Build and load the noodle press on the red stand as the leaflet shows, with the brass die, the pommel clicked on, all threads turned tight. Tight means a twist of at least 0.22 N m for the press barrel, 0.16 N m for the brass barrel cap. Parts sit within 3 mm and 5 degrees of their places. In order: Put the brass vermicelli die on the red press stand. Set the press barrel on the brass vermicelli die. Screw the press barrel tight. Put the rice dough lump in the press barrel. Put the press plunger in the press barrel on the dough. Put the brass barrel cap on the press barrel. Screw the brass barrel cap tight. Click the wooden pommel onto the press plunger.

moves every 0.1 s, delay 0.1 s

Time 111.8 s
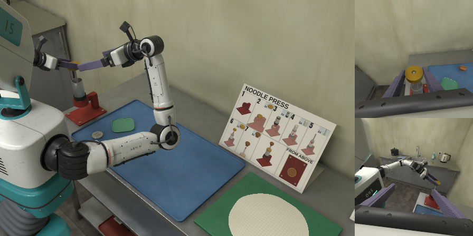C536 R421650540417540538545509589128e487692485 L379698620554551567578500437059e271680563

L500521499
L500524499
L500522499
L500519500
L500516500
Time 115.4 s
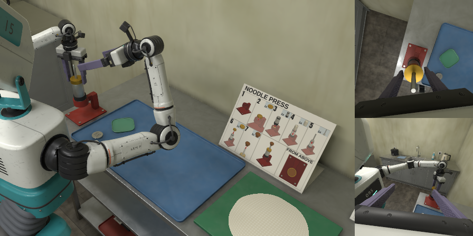C536 R421650540417540538545509589128e487692485 L378720619500600500599500485071e318670578

L500500501500457500500e501496500
L500500500500457500500
L501499500500460500500
L500500500500475500500
L500500500500491500500
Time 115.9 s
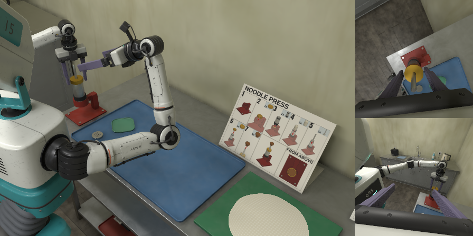C536 R421650540417540538545509589128e487692485 L379720619500600500582500558071e318669578

hold
L500500500500500500477
hold
hold
hold
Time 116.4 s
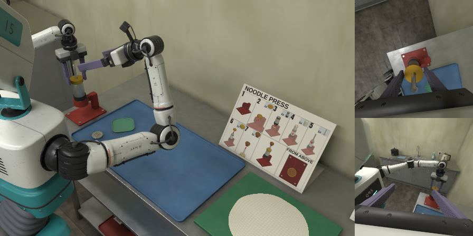C536 R421650540417540538545509589128e487692485 L378720619500600500579500561060e318669578

L500501500500504500500
L500501500500524500500
L500501500500544500500
L500501500500553500500
L500501500500555500500
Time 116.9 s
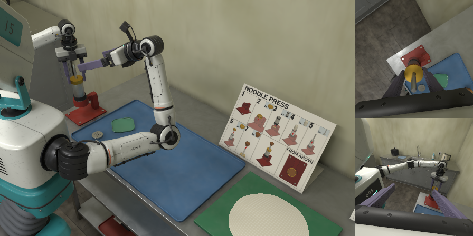C536 R421650540417540538545509589128e487692485 L379720619500600500598500520059e318669578

L500501500500555500500
L500501500500555500500
L500501500500555500500
L500501500500554500500
L500501500500554500500
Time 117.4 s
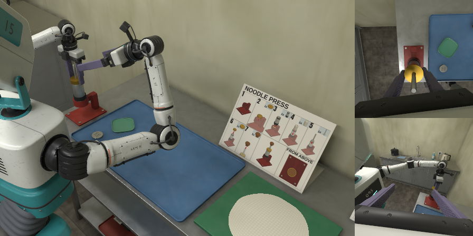C536 R421650540417540538545509589128e487692485 L379720619500600500566500425059e318670578

L500501500500555500500
L500501500500555500500
L500501500500555500500
L500501500500555500500
L500501500500555500500
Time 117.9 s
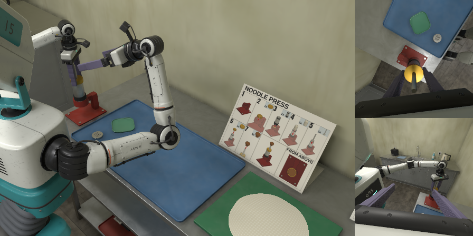C536 R421650540417540538545509589128e487692485 L379720619500600500469500405059e318670578

L500501500500555500500
L500501500500555500500
L500501500500555500500
L500501500500554500500
L500501500500554500500
